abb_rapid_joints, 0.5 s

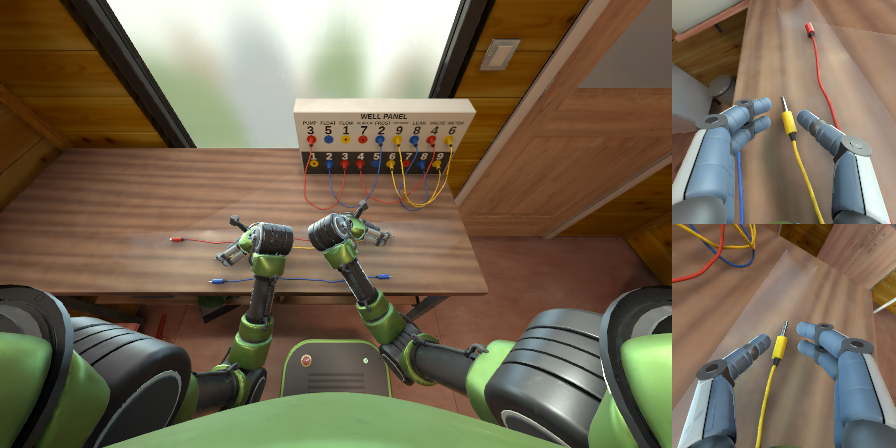R joints -39 7 118 -45 -99 145, 472 -138 36, 14 -83 -55, -84 -39 38, 29, tips 0 -23 146, 12 22 146, -12 23 146. L joints -15 -7 133 -42 -97 140, 403 323 36, -11 83 -54, 91 -13 -38, 28, tips 0 23 145, 12 -22 147, -12 -22 147. Torso joints 445. Base. Head 0 56. Camera 103 1 638, 56 0 -83, 0 -100 0
T_ROB_R: MoveAbsJ [-38.6,6.8,118.4,-45.3,-99.2,145.5], vmax, fine, tool0;
T_ROB_R: g_MoveTo 28.7;
T_ROB_R: Set_thumb [0.0,-23.3,145.7];
T_ROB_R: Set_index [11.5,22.2,146.4];
T_ROB_R: Set_middle [-11.5,22.7,146.5];
T_ROB_L: MoveAbsJ [-15.0,-6.6,133.5,-42.1,-96.9,139.8], vmax, fine, tool0;
T_ROB_L: g_MoveTo 28.2;
T_ROB_L: Set_thumb [0.0,23.2,145.5];
T_ROB_L: Set_index [11.5,-22.0,146.9];
T_ROB_L: Set_middle [-11.5,-22.1,147.1];
Set_torso [445.0];
Set_base [0.0,0.0,0.0];
Set_head [0.1,56.2];

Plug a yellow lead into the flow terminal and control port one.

T_ROB_R: MoveAbsJ [-38.8,6.2,115.5,-45.6,-97.5,148.7], vmax, fine, tool0;
T_ROB_R: g_MoveTo 15.7;
T_ROB_R: Set_thumb [0.0,-14.4,142.6];
T_ROB_R: Set_index [11.5,16.1,145.0];
T_ROB_R: Set_middle [-11.5,16.5,145.1];
T_ROB_L: MoveAbsJ [-15.2,-7.2,130.1,-42.5,-94.8,143.3], vmax, fine, tool0;
T_ROB_L: g_MoveTo 9.4;
T_ROB_L: Set_thumb [0.0,10.1,141.4];
T_ROB_L: Set_index [11.5,-11.5,144.0];
T_ROB_L: Set_middle [-11.5,-11.0,144.2];
Set_base [0.1,0.0,0.0];
